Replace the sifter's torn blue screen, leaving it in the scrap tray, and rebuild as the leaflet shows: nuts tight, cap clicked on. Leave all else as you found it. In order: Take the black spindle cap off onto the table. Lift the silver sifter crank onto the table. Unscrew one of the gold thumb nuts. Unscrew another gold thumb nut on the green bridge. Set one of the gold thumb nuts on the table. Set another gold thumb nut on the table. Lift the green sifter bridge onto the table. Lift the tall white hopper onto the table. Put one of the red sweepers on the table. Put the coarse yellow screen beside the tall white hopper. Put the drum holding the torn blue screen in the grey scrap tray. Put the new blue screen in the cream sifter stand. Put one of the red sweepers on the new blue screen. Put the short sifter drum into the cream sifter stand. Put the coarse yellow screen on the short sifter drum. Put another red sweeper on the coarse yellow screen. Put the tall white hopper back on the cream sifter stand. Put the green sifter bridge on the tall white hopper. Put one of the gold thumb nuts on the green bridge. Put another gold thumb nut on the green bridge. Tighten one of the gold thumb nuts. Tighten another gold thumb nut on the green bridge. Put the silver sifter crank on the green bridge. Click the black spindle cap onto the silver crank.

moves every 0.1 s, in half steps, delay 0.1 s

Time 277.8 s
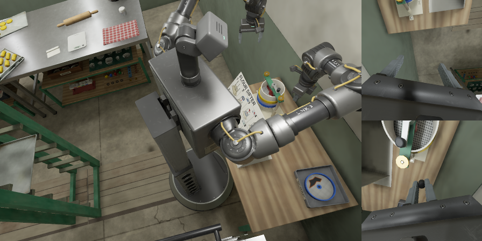C560 R606733394500600500573500568017e603638336 L561715477500600500401500512089e503621492

R430462584500472500500
R428482584500476500500
R434506575500480500500
R447524560500486500500
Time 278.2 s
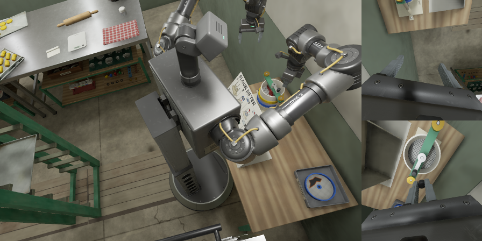C560 R594725410500600500559500581017e594632351 L561715477500600500401500512089e503621492

R469536535
R485536515
R496530500502498500500
R498520496
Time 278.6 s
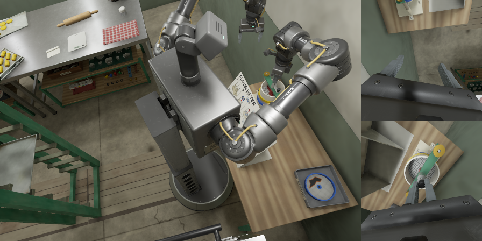C560 R586730419500600499554501584017e590636361 L561715478500600500401500512089e503621492

hold
hold
hold
hold
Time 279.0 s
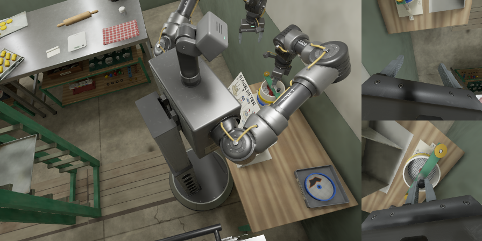C560 R587733418500600500553500585017e590638361 L561715477500600500401500512089e503621492

hold
R498504496
R498506496
R498512496
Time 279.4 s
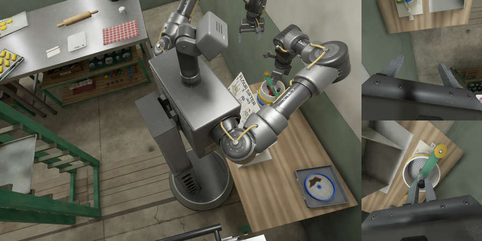C560 R587733419500600500553500585017e590638361 L561715477500600500401500512089e503621492

R498514498
R498514498
R496512498
R496512498
